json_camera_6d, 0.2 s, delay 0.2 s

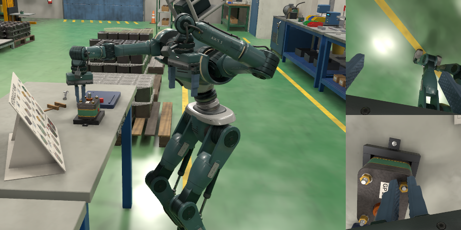R -416 -71 1719, -3 94 33, -92 10 -37, 13. L 32 -87 1250, -2 95 32, -58 -27 76, 110. Base. Camera 623, 3 -94 -33
{"right": {"position": [-0.416, -0.071, 1.719], "rotation": [0.383, 0.313, -0.869, -0.923, 0.096, -0.373], "gripper": 0.013}, "left": {"position": [0.032, -0.087, 1.250], "rotation": [-0.811, 0.173, -0.559, -0.585, -0.271, 0.765], "gripper": 0.110}, "base": [0.000, 0.000, 0.000]}

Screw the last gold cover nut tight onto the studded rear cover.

{"right": {"position": [-0.421, -0.071, 1.719], "rotation": [-0.544, 0.260, -0.798, -0.838, -0.207, 0.505], "gripper": 0.000}, "left": {"position": [0.032, -0.087, 1.250], "rotation": [-0.811, 0.173, -0.559, -0.585, -0.271, 0.765], "gripper": 0.110}, "base": [0.000, 0.000, 0.000]}
